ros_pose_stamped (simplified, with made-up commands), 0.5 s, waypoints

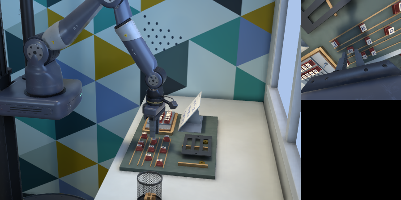R 506 -31 64, -1 1 -100, -20 -98 0, 25. Base. Camera 736 -1555 785, -15 92 -36, 99 17 2
pose: {position: {x: 0.5061, y: -0.0314, z: 0.0636}, orientation: {x: -0.995, y: 0.103, z: 0.003, w: 0.003}}
gripper: {position: 0.0254}
base: {forward: 0.0000, left: 0.0000, turn_left: 0.000}

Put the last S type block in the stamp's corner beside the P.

pose: {position: {x: 0.5058, y: -0.0309, z: 0.0375}, orientation: {x: -0.995, y: 0.100, z: 0.003, w: 0.001}}
base: {forward: 0.0000, left: -0.0002, turn_left: 0.000}
